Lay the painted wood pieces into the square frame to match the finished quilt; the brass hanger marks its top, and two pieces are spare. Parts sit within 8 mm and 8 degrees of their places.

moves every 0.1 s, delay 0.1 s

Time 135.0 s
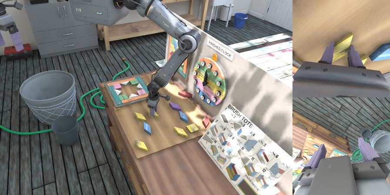C539 R363605456500600500409500541094e338526526 L513751516501600500463500407039e553618500

L498476503
L493468509500501500500
L481470522500509500500
L468477537500517500500e497507502
L458488548500524501500e489525505
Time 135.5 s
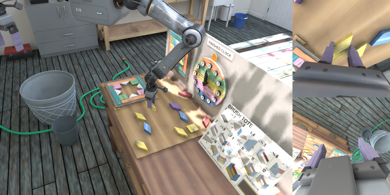C539 R363605455500600500409500541094e338526526 L505738526501600500451500413039e556613500

L455497551500529501500
L455501553500530500500
L455502552500529500500
L458503549500526500500e460547510
L462505544500521500500
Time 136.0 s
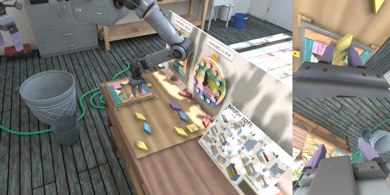C539 R363605456500600500409500541094e338526526 L480738554500600500413500450039e540637506

L469510535500513500500
L478514526
L488514515
L495512507
L499507502
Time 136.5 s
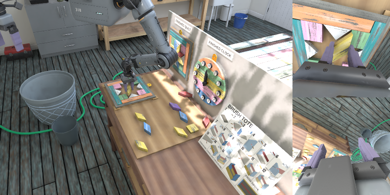C539 R363605455500600500409500541094e338526526 L470744566500600500408500460039e528648513

hold
hold
L500502499
L500505499
L500507499
L500509499
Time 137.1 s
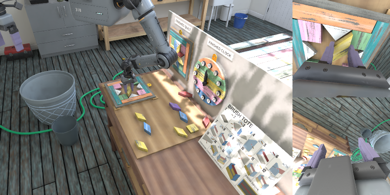C539 R363605455500600500409500541094e338526526 L470746566500600500408500460039e528649514

L500510497
L501510495500501500510
L501507496500501500507
hold
hold
